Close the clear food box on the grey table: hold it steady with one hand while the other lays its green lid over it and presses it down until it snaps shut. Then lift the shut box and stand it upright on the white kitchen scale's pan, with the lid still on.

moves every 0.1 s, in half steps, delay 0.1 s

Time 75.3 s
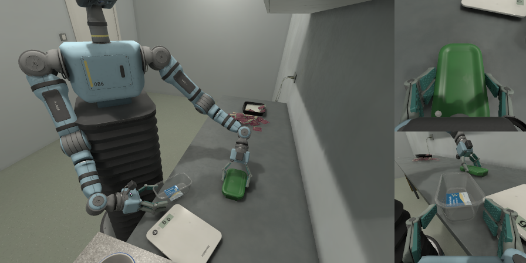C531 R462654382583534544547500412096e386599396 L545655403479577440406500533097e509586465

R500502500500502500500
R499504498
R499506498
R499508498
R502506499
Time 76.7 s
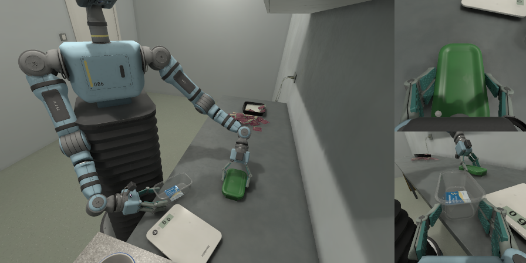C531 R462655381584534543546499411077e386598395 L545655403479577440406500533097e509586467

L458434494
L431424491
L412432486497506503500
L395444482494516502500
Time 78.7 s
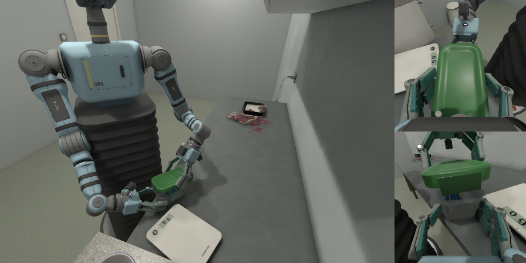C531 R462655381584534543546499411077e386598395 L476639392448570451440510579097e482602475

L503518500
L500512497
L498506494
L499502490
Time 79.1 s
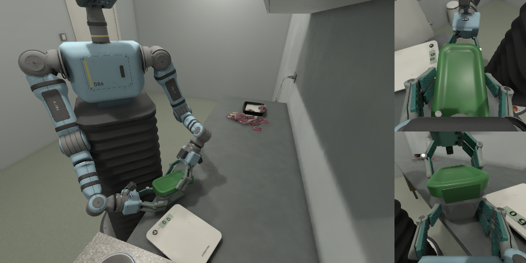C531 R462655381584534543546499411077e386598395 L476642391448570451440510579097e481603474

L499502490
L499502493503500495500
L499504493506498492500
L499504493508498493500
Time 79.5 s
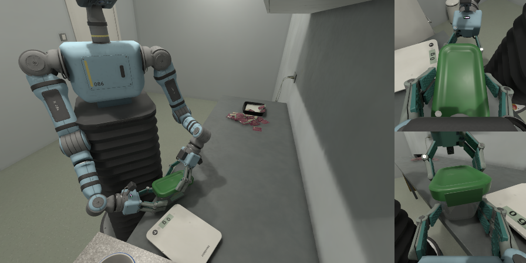C531 R462655381584534543545499411077e386598395 L476642391450573454440509580097e480603472

L500506494507498496500
L502508496509498498500
L502512496511498501500
L502512499510498502500
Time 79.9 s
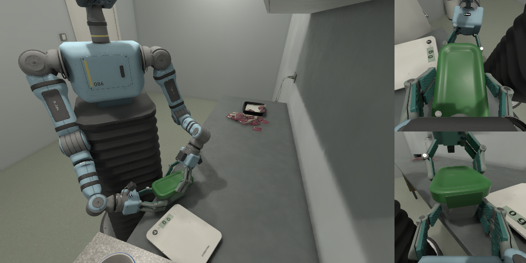C531 R462655381584534542545499411077e386598395 L476643390449576459440503580097e480603468

L500512500506498500500
L500510500
hold
hold
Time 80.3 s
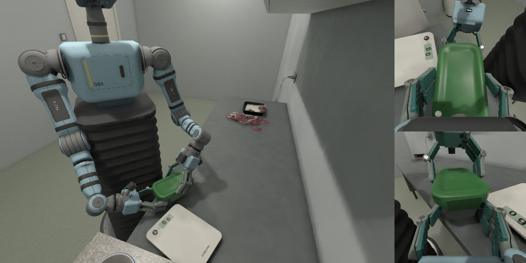C531 R462655381584534543545499411077e386598395 L476644390449577461440501580097e480604467

L500506500
L500510500
L500510500
L500512500
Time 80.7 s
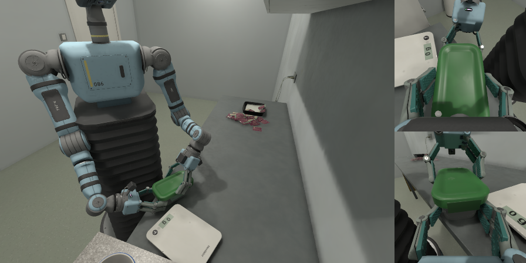C531 R462655381584534543545499411077e386598395 L476645390449577461440501580097e480604467

L500514500
L500516500
hold
L500514500
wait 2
R500500503501500502519 L500508500
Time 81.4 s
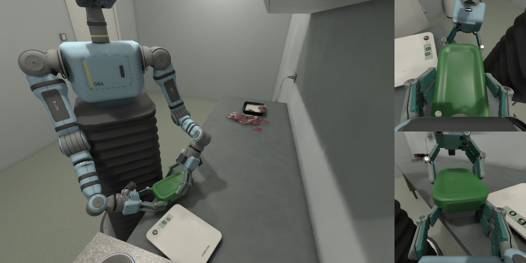C531 R462655381584534543545499411077e386598395 L476645390449576460440501580097e480604467

R496498501501500502531 L500504500
R480492489
R464484473500498500525 L500498500
R449474462502498499500 L502466499
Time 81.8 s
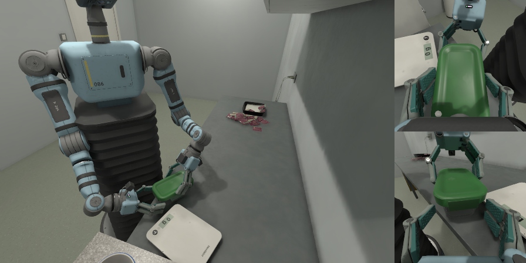C531 R458653379583535543546500411110e383600396 L476645390449576461439500580097e480604467

R441464456502500499500 L504434489500498500500
R435456453 L513436457500494500500
R440458454 L524460421500488503500
R461472470 L533480397498482501500
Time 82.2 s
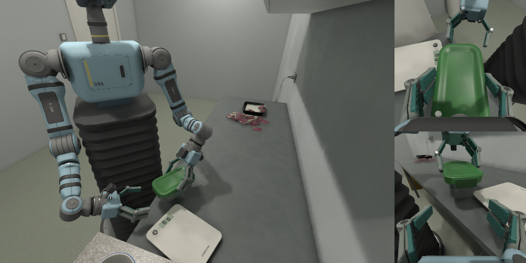C531 R445645369584535542545500411110e373601395 L479634382450576459436500577097e483602459

L538492391499478498500
L539496389500476497500
L539496389497476497500
L538498391497476497500
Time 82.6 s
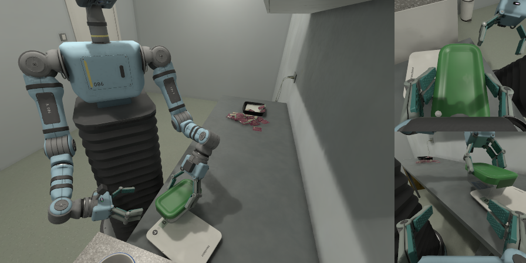C531 R443644368584534543546500411110e372601394 L485633362455576453427498568097e483599444

L536502395499476496500
L529516420499482496500
L521526448499486496500
L512520474
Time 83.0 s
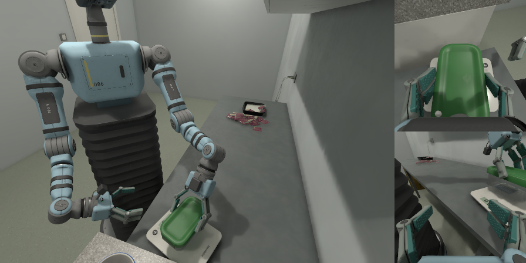C531 R443644368584534543546500411110e372601394 L492637341462576448418499558097e485588424

hold
hold
hold
hold
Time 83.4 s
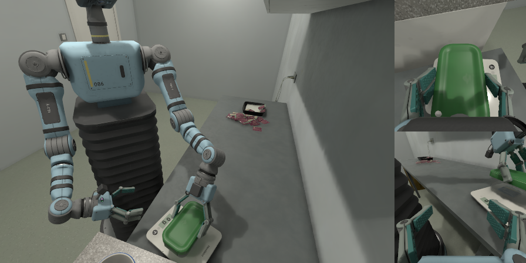C531 R443644368584534543546500411110e372601394 L493637341464577447417500556097e484587424

L500500500
L500504500498500501500
L500508500
L500510500497500500500
L500508500
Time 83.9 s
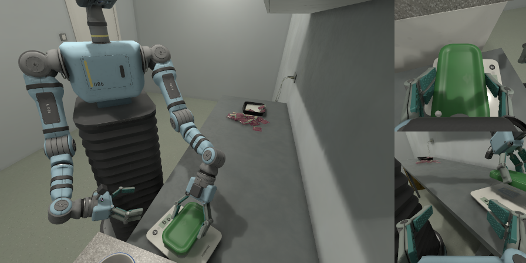C531 R443644368584534543546500411110e372601394 L492639340464576446417500556097e484587424

L500508500
L500506500
R500500500 L500506500
L500500500
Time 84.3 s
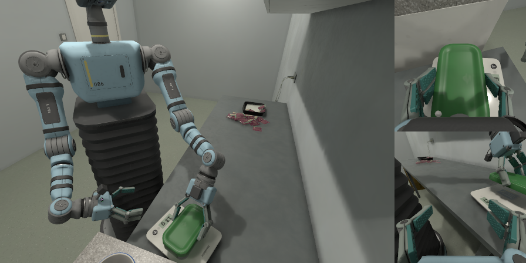C531 R443644368584534543546500411110e372601394 L493640340464576446417501556097e485587423

hold
hold
hold
hold
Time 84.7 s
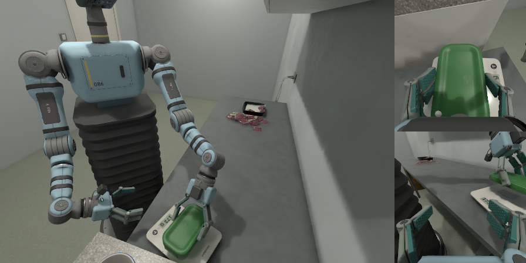C531 R443644368584534543546500411110e372601393 L493640340464576446417501556097e484587424

hold
L500500500500500500519
L500498500
hold
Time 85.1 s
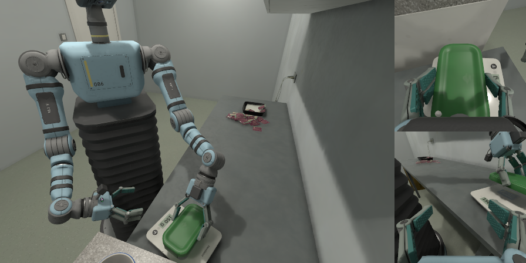C531 R443644368584534543546500411110e372601393 L493640340464576446417501556100e484587423

hold
hold
hold
L510478515
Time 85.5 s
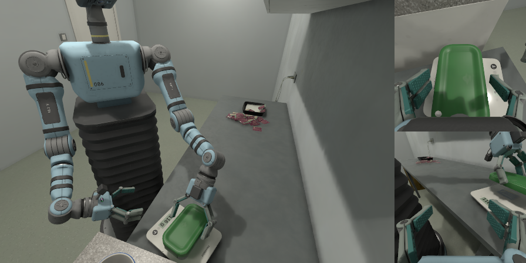C531 R443644368584534543546500411110e372601393 L493640340464576446417501556116e484587424

L521458530500500500504
L527446540
L528442545
L529440546
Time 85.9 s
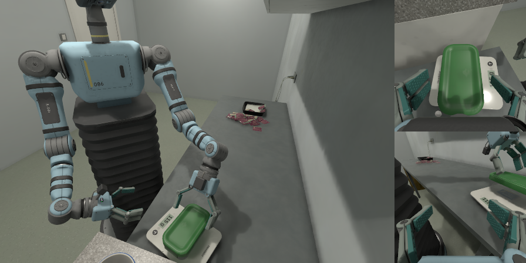C531 R443644368584534543546500411110e372601393 L497631346465576445417501556120e488591431

L531438548
L532436549
L529442546
L521462530
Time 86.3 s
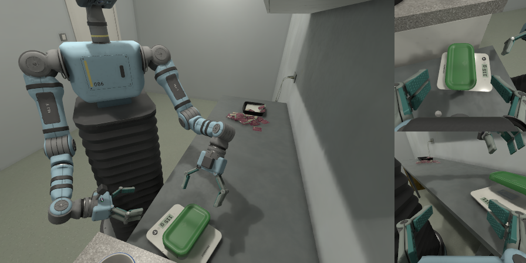C531 R443644368584534543546500411110e372601393 L504618357465576445417502555120e496590439

L506486510
hold
hold
hold
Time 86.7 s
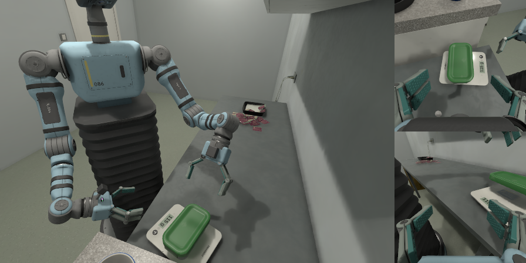C531 R443644368584534543546500411110e372601393 L505615359464576446417501556120e497590440

hold
hold
hold
hold
